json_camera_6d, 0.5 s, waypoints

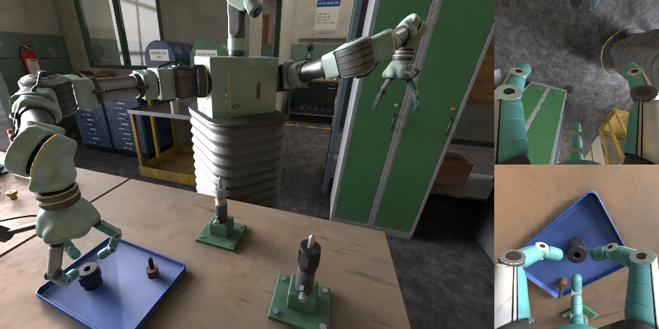R -326 199 473, -2 91 42, 0 -42 91, 46, tips 0 -31 133, 27 15 133, -27 15 132. L 523 -220 863, -1 90 43, -88 19 -43, 142, tips 0 82 147, 71 -41 147, -71 -41 147. Base. Camera 450, 1 -90 -43
{"right": {"position": [-0.326, 0.199, 0.473], "rotation": [-1.000, -0.013, -0.010, -0.004, -0.425, 0.905], "gripper": 0.046, "thumb": [0.000, -0.031, 0.133], "index": [0.027, 0.015, 0.133], "middle": [-0.027, 0.015, 0.132]}, "left": {"position": [0.523, -0.220, 0.863], "rotation": [0.476, 0.381, -0.793, -0.880, 0.193, -0.435], "gripper": 0.142, "thumb": [0.000, 0.082, 0.147], "index": [0.071, -0.041, 0.147], "middle": [-0.071, -0.041, 0.147]}, "base": [0.000, 0.000, 0.000]}

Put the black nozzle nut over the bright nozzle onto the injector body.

{"right": {"position": [-0.325, 0.236, 0.491], "rotation": [-1.000, -0.013, -0.010, -0.004, -0.425, 0.905], "gripper": 0.046, "thumb": [0.000, -0.031, 0.133], "index": [0.027, 0.015, 0.133], "middle": [-0.027, 0.015, 0.133]}, "left": {"position": [0.523, -0.220, 0.863], "rotation": [0.476, 0.380, -0.793, -0.880, 0.192, -0.435], "gripper": 0.142, "thumb": [0.000, 0.082, 0.147], "index": [0.071, -0.041, 0.147], "middle": [-0.071, -0.041, 0.147]}, "base": [0.000, 0.000, 0.000]}
